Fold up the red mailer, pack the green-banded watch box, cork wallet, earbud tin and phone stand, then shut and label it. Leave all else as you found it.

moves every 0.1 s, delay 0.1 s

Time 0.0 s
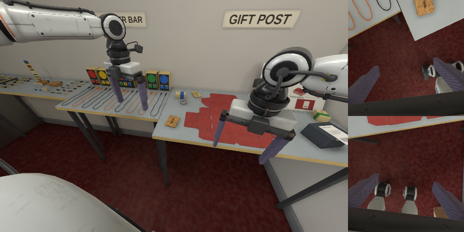C539 R553584309500600500589500454128e604516253 L457571360500600500589500454128e402502309 E527539

hold
E490500
E465501
E433502
E405503
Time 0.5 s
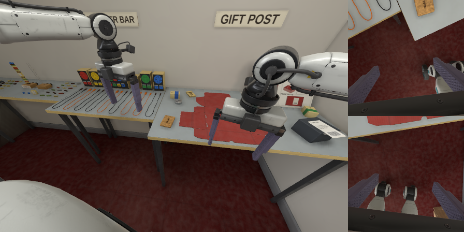C539 R547584313500600500592500461128e602516262 L447571356500600500592500461128e396502300 E522539

E393503
E399503
E425502
hold
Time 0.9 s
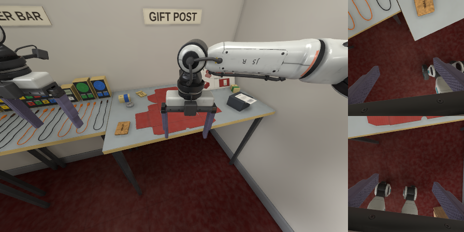C540 R508584325500600500600500504128e580515302 L399571321500600500600500504128e377502249 E497540

hold
hold
hold
hold
hold
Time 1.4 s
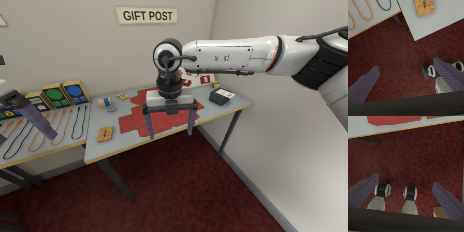C540 R499584325500600500599500514128e572515309 L391571311500600500599500514128e376502237 E492540

hold
R500502500 L500502500
R500508500e500508500 L500508500e500508500
R500516500e500517500 L500516500e500517500
R500522500e500522500 L500522500e500521500
R500523500e500522500 L500523500e500521500
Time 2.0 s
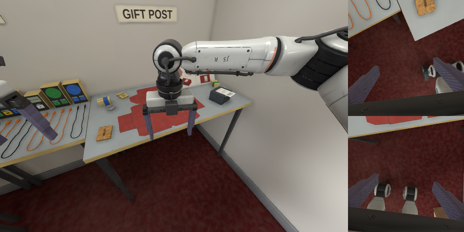C540 R499584325500600500599500514128e572516310 L391571310500600500599500514128e376502237 E491540

R500522500e500521500 L500522500e500521500
R500517500e500519499 L500517500e500520500
R500509500e500511499 L500509500e500512500
hold
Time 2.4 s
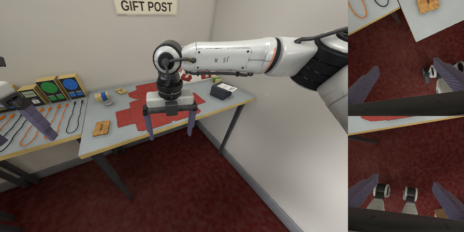C540 R499585325500600500599500514128e572517310 L391572310500600500599500514128e376503237 E491540

L500499500
hold
hold
R523492493500500502462 L475508509505509514460
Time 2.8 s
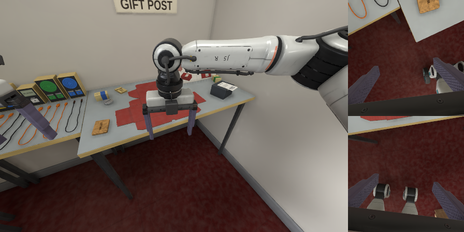C540 R499584325500600500599500514128e572515309 L391571310500600500599500514128e376502237 E491540

R546484485499500504460 L450513519511520529460
R555484482499500505460 L447506524513527535460
R554489482499500504500 L451498528512532536500
R555495482499500503460e559508469 L463491531510536535460
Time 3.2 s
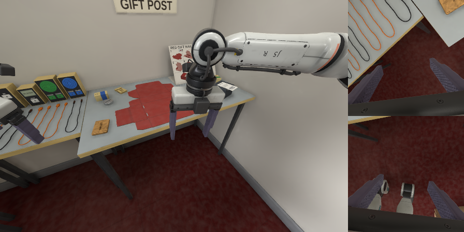C540 R518579319494600500599506514094e591516304 L372574319463590521590540486101e375502234 E491540

R552500483499500503462e554512466 L477484532508539534460
R532501489499500502500e532508477 L491479529505541533500
R511500496 L501477525503541533500
L508479519501540533500
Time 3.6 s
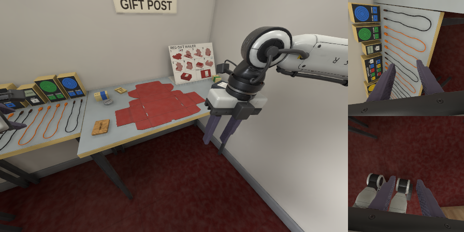C540 R535578313489599500598511514050e613520291 L363567332447562558539578451050e371507227 E491540

L513480514499538534500
L515481509498535534500e495519471
L514484504497532533500e503498472
L512486499496531535500
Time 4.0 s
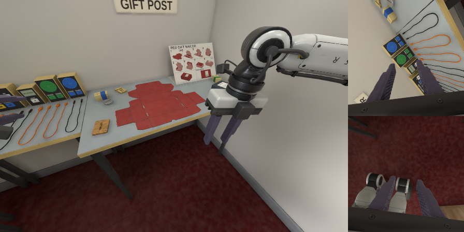C540 R535578313490599499598510514050e613519291 L368559337460542582475581447050e368517213 E491540

L509489495496530539500
R500500500 L508493493497530541500
L507498493498529542500
L510502495500528542500
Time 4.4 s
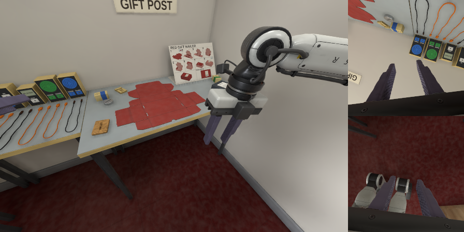C540 R535578313490599499598510514050e613519291 L374554335485527595410537475050e372510203 E491540

L515506498502528542500
L521509501503527538500
L526510504504525532500
L530509505504524529500e492538504
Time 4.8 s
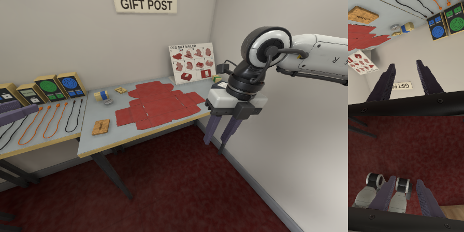C540 R535578313490599499598510514050e613519291 L380556334508522597402483512050e370522196 E491540

L538507506506525527500e493528512
L545506506507527526500e493520519
L551505504507529526500
L557506500507531526500
